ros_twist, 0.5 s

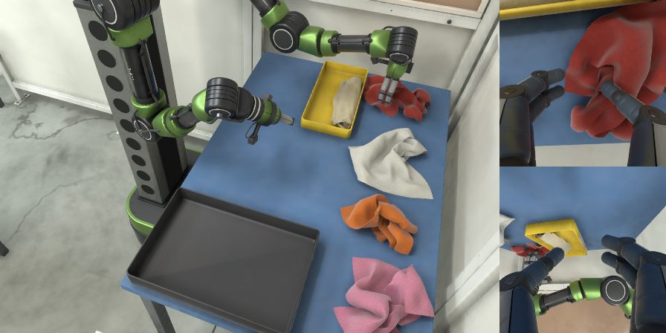R 430 -139 150, 7 70 -71, -100 7 -3, 45, tips 0 -32 146, 12 31 147, -12 31 147. L 708 198 57, -1 -2 -100, 17 99 -2, 44, tips 0 31 145, 12 -30 147, -12 -30 147. Base. Camera 665 -932 892, -24 61 -75, 93 37 0

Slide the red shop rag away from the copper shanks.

right_twist: {linear: {x: 0.000, y: 0.000, z: 0.000}, angular: {x: 0.00, y: 0.00, z: 0.00}}
right_gripper: {position: 0.045}
right_thumb: {thumb_x: 0.000, thumb_y: 0.000, thumb_z: 0.000}
right_index: {index_x: 0.000, index_y: 0.000, index_z: 0.000}
right_middle: {middle_x: 0.000, middle_y: 0.000, middle_z: 0.000}
left_twist: {linear: {x: -0.005, y: -0.017, z: 0.001}, angular: {x: 0.01, y: 0.00, z: -0.62}}
left_gripper: {position: 0.045}
left_thumb: {thumb_x: 0.000, thumb_y: 0.000, thumb_z: 0.000}
left_index: {index_x: 0.000, index_y: 0.000, index_z: 0.000}
left_middle: {middle_x: 0.000, middle_y: 0.000, middle_z: 0.000}
cmd_vel: {linear: {x: 0.000, y: 0.000}, angular: {z: 0.000}}
